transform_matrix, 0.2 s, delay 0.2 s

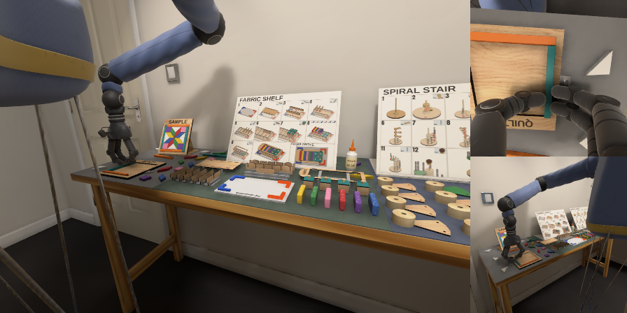R 623 78 17, 0 0 -100, 41 91 0, 7, tips 0 -16 159, 15 14 160, -15 14 160. Camera -227 -426 254, 96 4 -26, 2 -100 -5
matrix: -0.910 0.414 0.003 0.623 0.414 0.910 0.004 0.078 -0.001 0.005 -1.000 0.017; gripper: 0.007; thumb: 0.000 -0.016 0.159; index: 0.015 0.014 0.160; middle: -0.015 0.014 0.160

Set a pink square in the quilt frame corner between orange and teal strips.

matrix: -0.996 0.090 0.001 0.604 0.090 0.996 0.008 0.023 0.000 0.008 -1.000 0.048; gripper: 0.035; thumb: 0.000 -0.030 0.159; index: 0.015 0.028 0.160; middle: -0.015 0.028 0.160
